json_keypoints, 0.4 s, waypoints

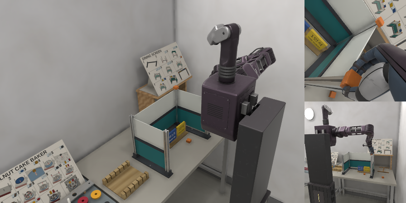R 373 -454 350, -14 -19 -97, 99 -1 -14, 24, tips 13 21 104, 18 57 105, 4 58 105, -11 52 102, -23 54 92. Base. Camera -352 848 1157, 60 -63 -50, -75 -66 -7
{"arm": {"points": [389.2, -431.0, 467.0, 350.9, -453.5, 353.3, 394.8, -453.7, 347.2], "thumb": [12.8, 20.6, 104.3], "index": [17.5, 57.2, 105.5], "middle": [3.6, 57.8, 105.4], "ring": [-10.7, 52.2, 101.9], "little": [-23.2, 53.6, 91.6]}, "base": [0.0, 0.0, 0.000]}

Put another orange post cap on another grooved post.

{"arm": {"points": [389.3, -432.3, 457.8, 358.1, -454.7, 343.1, 387.7, -454.9, 339.0], "thumb": [13.1, 34.7, 101.3], "index": [17.8, 48.0, 103.2], "middle": [3.7, 52.6, 103.9], "ring": [-10.6, 52.0, 101.8], "little": [-23.2, 53.7, 91.7]}}
